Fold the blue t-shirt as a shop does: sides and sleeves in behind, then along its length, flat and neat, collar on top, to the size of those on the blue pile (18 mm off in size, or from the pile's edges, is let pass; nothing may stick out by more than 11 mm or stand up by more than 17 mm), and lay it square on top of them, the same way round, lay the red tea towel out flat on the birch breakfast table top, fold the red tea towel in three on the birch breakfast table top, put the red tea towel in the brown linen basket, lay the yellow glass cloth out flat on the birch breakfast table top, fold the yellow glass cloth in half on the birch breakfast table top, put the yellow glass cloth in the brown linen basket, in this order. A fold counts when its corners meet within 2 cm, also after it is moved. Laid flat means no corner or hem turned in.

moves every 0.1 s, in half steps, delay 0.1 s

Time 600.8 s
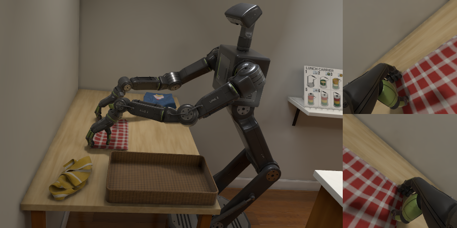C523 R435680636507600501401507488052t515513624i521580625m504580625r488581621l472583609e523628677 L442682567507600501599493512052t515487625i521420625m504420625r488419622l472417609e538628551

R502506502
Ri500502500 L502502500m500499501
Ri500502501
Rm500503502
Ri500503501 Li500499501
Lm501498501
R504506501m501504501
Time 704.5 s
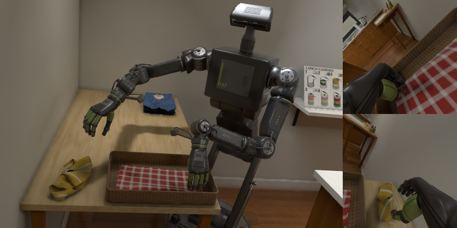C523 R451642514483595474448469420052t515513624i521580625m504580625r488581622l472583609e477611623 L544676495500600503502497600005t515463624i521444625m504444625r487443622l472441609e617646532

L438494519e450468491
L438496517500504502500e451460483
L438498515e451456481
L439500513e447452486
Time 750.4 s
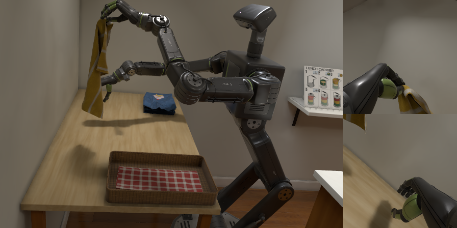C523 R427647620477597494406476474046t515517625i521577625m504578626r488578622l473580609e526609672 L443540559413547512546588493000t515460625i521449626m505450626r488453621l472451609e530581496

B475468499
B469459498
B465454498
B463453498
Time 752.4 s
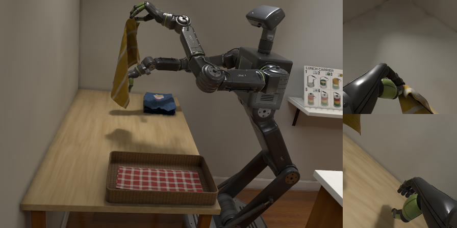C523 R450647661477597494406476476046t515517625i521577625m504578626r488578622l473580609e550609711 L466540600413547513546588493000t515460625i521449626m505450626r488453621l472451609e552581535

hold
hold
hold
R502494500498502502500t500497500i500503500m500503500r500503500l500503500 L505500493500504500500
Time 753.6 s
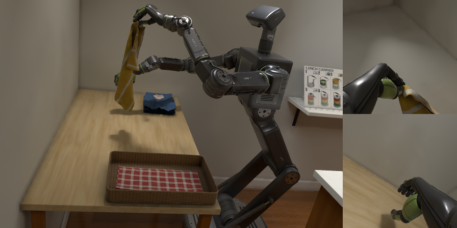C523 R451639663465592483408462490052t515514625i521580625m504580626r488580622l473582609e555611717 L472543596422552534548585479000t515460625i521449626m506450626r488453621l472451609e559581522

R508470503479506507500 L530510483497532492500
R509468505477506505500 L530510487497530494500
R510470503474504504500 L531508491497530494500e523484474
R512472502474500502500 L532510497497530494500
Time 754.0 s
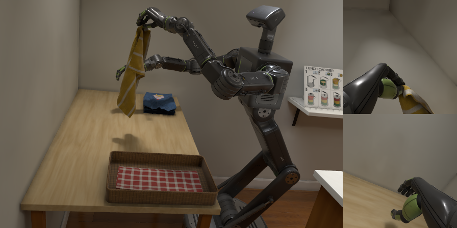C523 R452632663458586470410457501052t515514625i521580625m504580626r488580622l473582609e558613720 L478546593434557549545582466000t515460625i521449626m506450626r488453621l472451609e565578513

R514472502472498500500 L532506499495530495500
R518472501469498498500 L533508503495530497500
R522478499469496496500 L533506505495528497500
R524478497471494496500 L535506505497526496500
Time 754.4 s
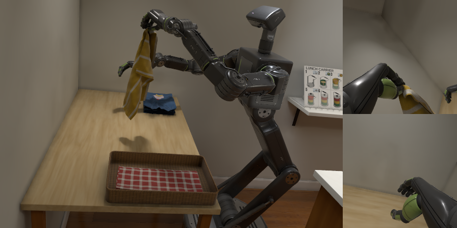C523 R455626663458577452410458510052t515514625i521580625m504580626r488580622l473582609e562614723 L485548593447560560540580454000t515460625i521449626m506450626r488453621l472451609e567579511

R527480494471492494500e515488520 L533504503498524498500
R529482492471492494500 L531506502496522499500
R531482489471492494500 L531504502495520497500
R532486487471490494500 L529504502495520497500
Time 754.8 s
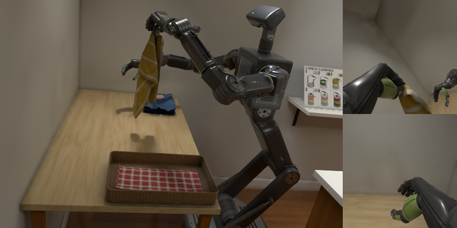C523 R460622662464566434408464514052t515514625i521580625m504580626r488580622l473582609e566612728 L492549594460563567532578446000t515460625i521449626m506450626r488453621l472451609e566583512

R532484487471490494500 L529502502498520498500
R532486485473488492500 L529504502498520498500
R532486485473488492500 L529506502496520499500
R534486483473488492500 L527504502496522499500
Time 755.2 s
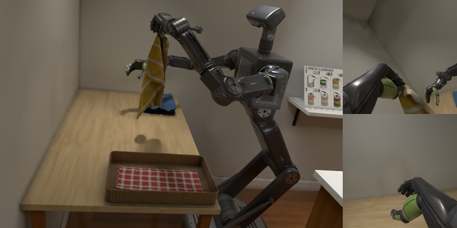C523 R467619658473552419405472514052t515514625i521580625m504580626r488580622l473582609e570612731 L498551595471565570525576440000t514460625i521449626m506450626r488453621l472451609e565585513

R533486479473486492500 L525502502496522499500
R533488475476484489500 L525502502498522498500
R532488473476482489500 L523504503498522498500
R530488471478480489500 L521504505496520501500e490494514
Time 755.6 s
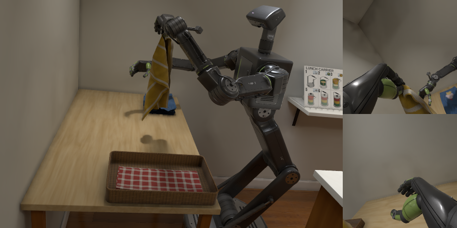C523 R474616654484537409402480509052t515514625i521580625m504580626r488580622l473582609e572614732 L503552596483567572516574434000t514460625i521449626m506449626r488453621l472451609e563585516

R530490469480480487500 L519502505496518501500
R529490465482478486500 L519500505498518500500
R529490465484478486500 L517502506498518498500
R527492466484478488500 L515502506498516498500
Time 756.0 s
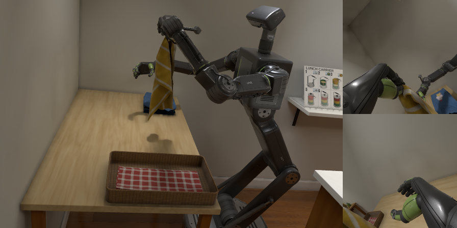C523 R481614648502524403401490496052t515514625i521580625m504580626r488581622l473582609e572620728 L507553597493569572506572431000t514460625i521449626m506449627r488453621l472451609e561585519

R525494466486478488500 L513500506498514500500
R522496470488480490500 L511500506498512500500
R519494475493484491500 L508500503498510500500
R514496482495488495500 L508500503500508500500
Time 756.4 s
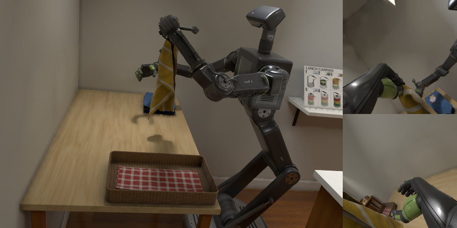C523 R486613641517514402402497482052t515514625i521580625m504580626r488581622l473582609e569624723 L510554599501570571499571430000t514460625i521449626m506449627r488453621l472451609e558584522

R510496486495492497500 L506498501500504500500
R507498493
L504498499
hold
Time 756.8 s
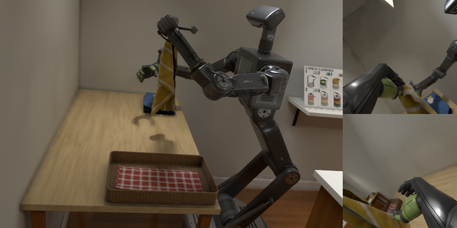C523 R488612638525509404403500474052t515514625i521580625m504580626r488581622l473582609e568625721 L511554599504571571496571430000t514460625i521449626m506449627r488453621l472451609e558584523

hold
hold
hold
hold
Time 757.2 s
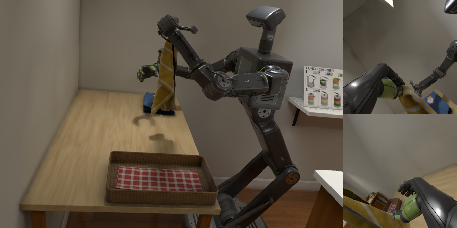C523 R488612638525509404403500475052t515514625i521580625m504580626r488581622l473582609e568625721 L511554599504571571496571429000t514460625i521449626m506449627r488453621l472451609e558584523

hold
hold
hold
hold
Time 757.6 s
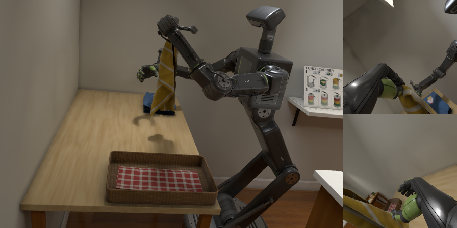C523 R488612638525509404403500475052t515514625i521580625m504580626r488581622l473582609e568625721 L511554599504571571497571429000t514460625i521449626m506449627r488453621l472451609e558584523

hold
hold
hold
hold
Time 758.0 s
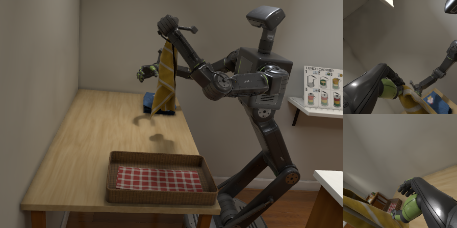C523 R488612638525509404403500475052t515514625i521580625m504580626r488581622l473582609e568625721 L511554599504571571497571429000t514460625i521449626m506449627r488453621l472451609e558584523

hold
hold
hold
hold
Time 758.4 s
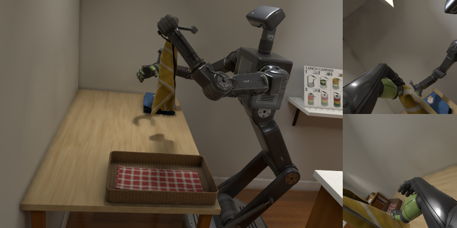C523 R488612638525509404403500475052t515514625i521580625m504580626r488581622l473582609e568625721 L511554599504571571497571429000t514460625i521449626m506449627r488453621l472451609e558584523

hold
hold
hold
hold
R499496490500494500500
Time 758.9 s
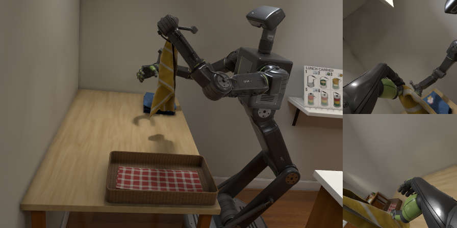C523 R488612638525509404403500475052t515514625i521580625m504580626r488581622l473582609e568625721 L511554599504571571497571429000t514460625i521449626m506449627r488453621l472451609e558584523

R493496481500488500500
R487496470500484500500e460490463
R484496462500480500500
R484494460500478500500
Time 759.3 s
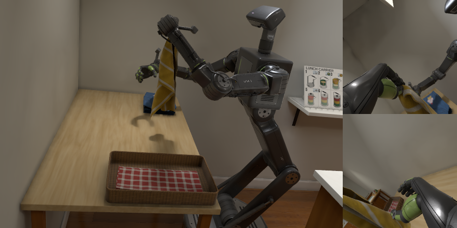C523 R487612636531509405405500469052t515514625i521580625m504580626r488581622l473582609e564624717 L511554599504571571497571429000t514460625i521449626m506449627r488453621l472451609e558584523

R484496460500478500500
R484494460500478500500
R486494460500478500500
R487494464502480500500
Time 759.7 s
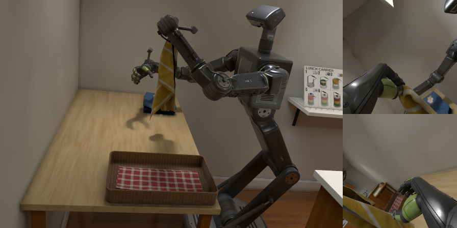C523 R483611626548508412412500452052t515514625i521580625m504580626r488581622l473582609e553621705 L511554599504571571497571429000t514460625i521449626m506449627r488453621l472451609e558584523

R489496469502484500500
R493496479500488502500
R498496486500492502500
R501496494
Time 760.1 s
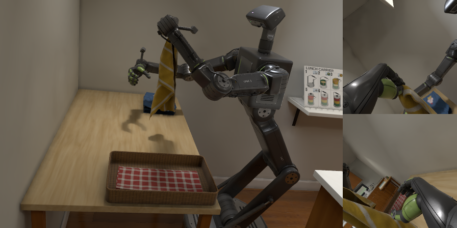C523 R481611620558509419419500441052t515514625i521580625m504580626r488581622l473582609e545616693 L511554599504571571497571429000t514460625i521449626m506449627r488453621l472451609e558584523

R502498498
hold
hold
hold
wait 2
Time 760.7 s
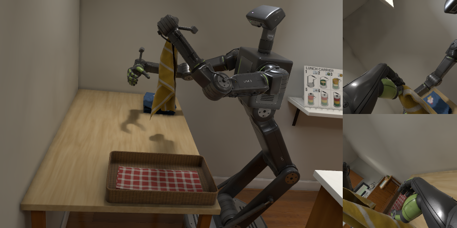C523 R480611619560509420420500440052t515514625i521580625m504580626r488581622l473582609e544615692 L511554599504571571497571429000t514460625i521449626m506449627r488453621l472451609e558584523

hold
R509486493498498498500
R514474484498494498500
R518460473495492497500
R523450466495490497500
R525446464495490497500
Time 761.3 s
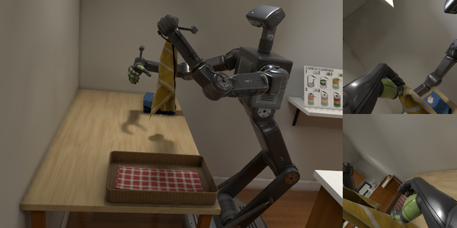C523 R482608617562508422422500438052t515514625i521580625m504580626r488581622l473582609e544614690 L511554599504571571497571429000t514460625i521449626m506449627r488453621l472451609e558584523

R523448466495490497500
R522454470495492495500
R521460475495492497500
R515470482496494499500
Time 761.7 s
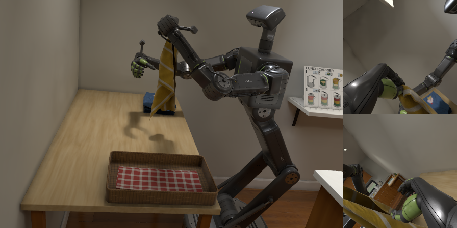C523 R487596609568502427427500432052t515514625i521580625m504580626r488581622l473582609e542612687 L511554599504571571497571429000t514460625i521449626m506449627r488453621l472451609e558584523

R510478488498496498500
R507488495
hold
hold
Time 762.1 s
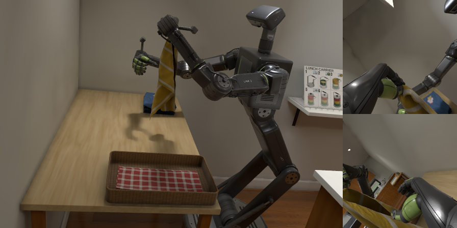C523 R489591606571500429429500429052t515514625i521580625m504580626r488581622l473582609e541611685 L511554599504571571497571429000t514460625i521449626m506449627r488453621l472451609e558584523

hold
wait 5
R506494499
R509490495e498494502
R514486488e499496504
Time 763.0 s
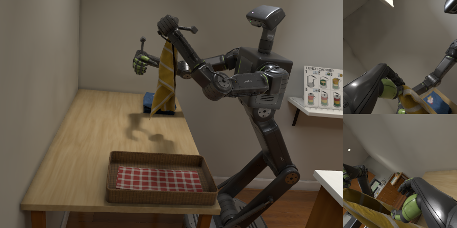C523 R489591606570500429429500430052t515514625i521580625m504580626r488581622l473582609e541611686 L511554599504571571497571429000t514460625i521449626m506449627r488453621l472451609e558584523

R518484485
R520486483
R519490481
R519494481
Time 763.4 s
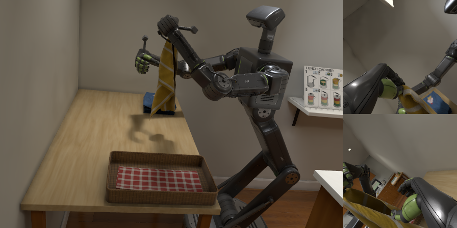C523 R493588602570500429429500430052t515514625i521580625m504580626r488581622l473582609e541611687 L511554599504571571497571429000t514460625i521449626m506449627r488453621l472451609e558584523

R521496481
R519498479
R517500477
R515504478
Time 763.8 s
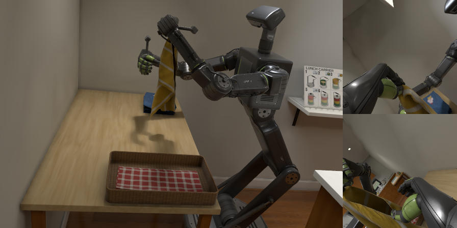C523 R496588598570500429429500430052t515514625i521580625m504580626r488581622l473582609e542613687 L511554599504571571497571429000t514460625i521449626m506449627r488453621l472451609e558584523

R513508480
R508516487
R503522495
R500526500
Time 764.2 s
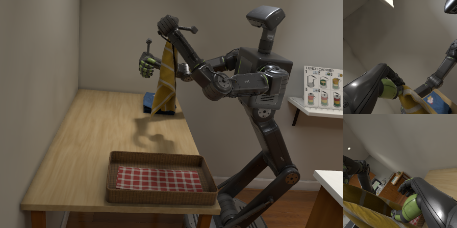C523 R498591594570500429429500430052t515514625i521580625m504580626r488581622l473582609e543615685 L511554599504571571497571430000t514460625i521449626m506449627r488453621l472451609e558584523

R500524502
R500522502
R498518502
R498512502
